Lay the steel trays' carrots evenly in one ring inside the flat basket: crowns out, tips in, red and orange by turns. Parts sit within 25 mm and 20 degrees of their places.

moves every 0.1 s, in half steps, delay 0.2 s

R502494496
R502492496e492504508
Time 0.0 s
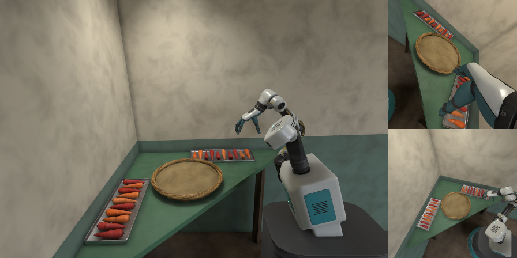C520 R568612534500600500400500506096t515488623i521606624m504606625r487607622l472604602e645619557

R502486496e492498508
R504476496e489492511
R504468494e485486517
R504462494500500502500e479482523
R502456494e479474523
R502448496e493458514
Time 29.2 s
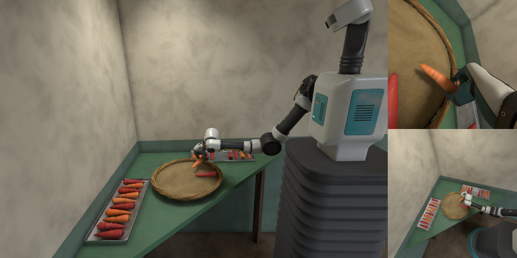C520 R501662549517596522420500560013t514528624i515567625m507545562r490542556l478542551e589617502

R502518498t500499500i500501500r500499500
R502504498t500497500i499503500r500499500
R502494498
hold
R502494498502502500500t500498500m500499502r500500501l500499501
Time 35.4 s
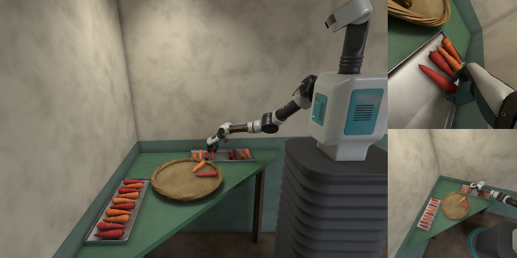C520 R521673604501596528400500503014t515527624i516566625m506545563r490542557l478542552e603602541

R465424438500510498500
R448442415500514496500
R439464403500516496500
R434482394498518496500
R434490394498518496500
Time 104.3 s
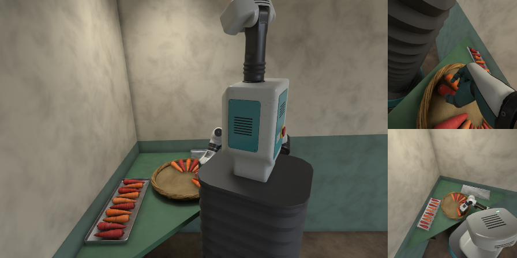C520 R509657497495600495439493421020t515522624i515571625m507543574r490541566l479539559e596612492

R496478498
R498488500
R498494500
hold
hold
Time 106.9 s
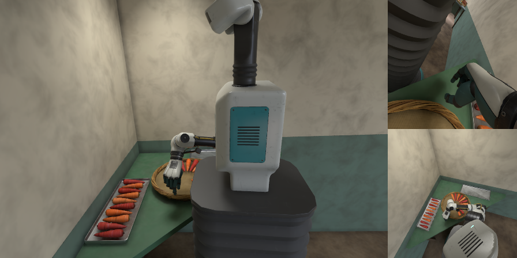C520 R469652461498600493476493403020t515522624i515571625m507543574r490540566l479539559e551609496

hold
R488498495500500502500
R475500489500498504500
R449502479500496508500
R425502470501496510500
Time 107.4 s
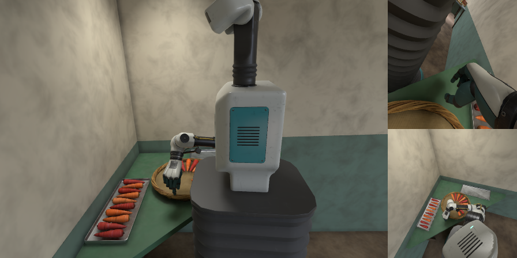C520 R468652460497600493476492403020t515522624i515571625m507543574r490540566l479539559e549612493

R402504463501494514500
R388504460499492518500
R384506460499492518500
R382506460499494518500
R384506458499494518500
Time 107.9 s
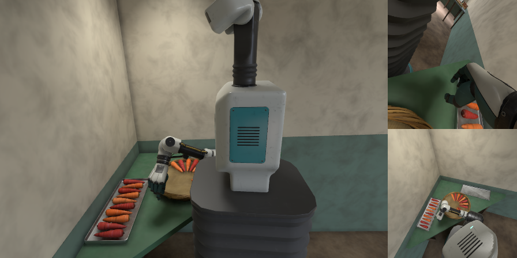C520 R445654452486599492483489402020t515522624i515571625m507543574r490540566l479539559e526626467

R384504458499494520500
R386504458499494520500
R384504458499494520500
R386508458499494520500
R388510460499494518500
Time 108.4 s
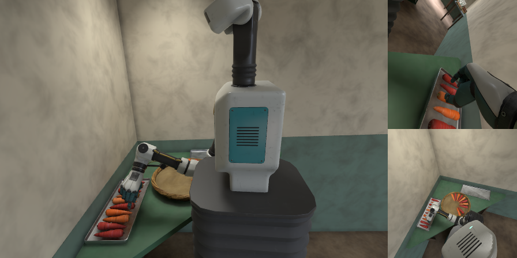C520 R415656442471595489490485402020t515522624i515571625m507543574r490540566l479539559e501622451

R408520467499496516500
R431528476497498512500
R463532488498500508500
R484524495
R498514498
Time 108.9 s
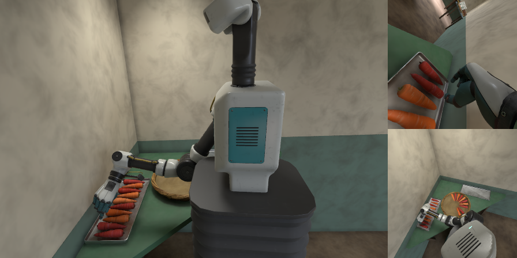C520 R391662433460591485497483402020t515522624i515571625m507543574r490540566l479539559e483613448

hold
hold
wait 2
R504496498
hold
hold
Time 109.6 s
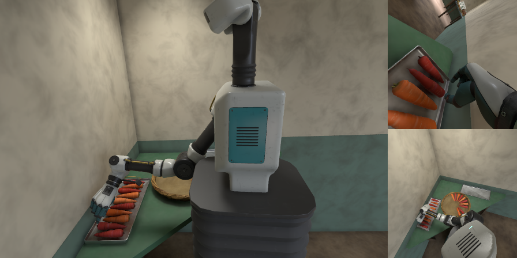C520 R389664433459590485497482402020t515522624i515571625m507543574r490540566l479539559e483613448

hold
R504514500
R504530502
R504536502
R502530500
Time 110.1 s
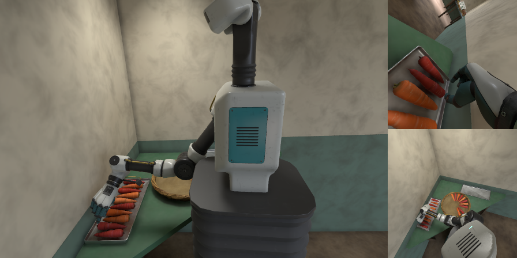C520 R390666433459590485497482402020t515522624i515571625m507543574r490540566l479539559e483613448

R502524498
R502516498
R502510498
R502506498
R502504498
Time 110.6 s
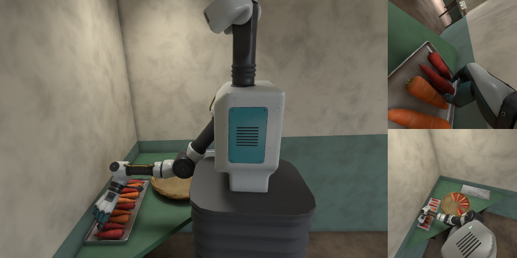C520 R390674433459590485497482402020t515522624i515571625m507543574r490540566l479539559e482612449

R500502498t500504500i500496500
R500502498
Rt500504500i500496500
R502498498t500499500i501500500
Rt501507499i501493499m499501499r500500499l500501499
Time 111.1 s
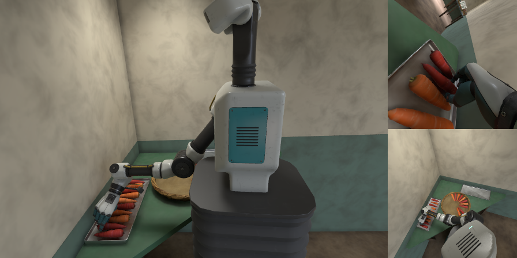C520 R390675433459590485497482402016t515525624i515568625m507543574r490540566l479539559e481612449

Rt501514496i502485496m500500497r500500497l501501498
Rt502519494i503481494l501501497
Rt502518495m500500497r500500497
R502490498t502519495i503481494m500500497r500500497l501500498
R502478498i502481494m500500497r500500497l500500498
